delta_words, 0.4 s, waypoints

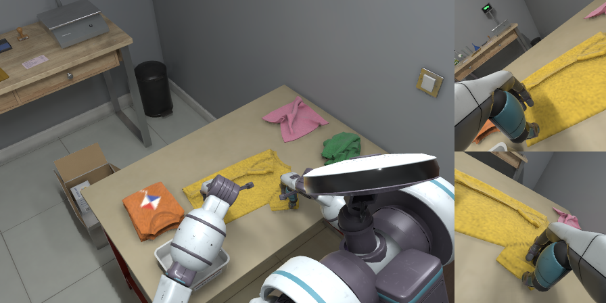R 170 1285 1026, -1 100 3, -24 -3 97, 24, tips 21 34 153, 30 79 155, 6 78 155. L -104 1232 960, 1 100 1, 51 0 -86, 39, tips 21 -28 153, 30 -88 154, 6 -88 154. Base. Camera 1307, -4 70 71, 100 5 0

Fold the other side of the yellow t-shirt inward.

R left 2 down 4 away 8 tipaway 0 close 15t501508500i500492500m500490500 L away 1 open 1t500500500m500500500
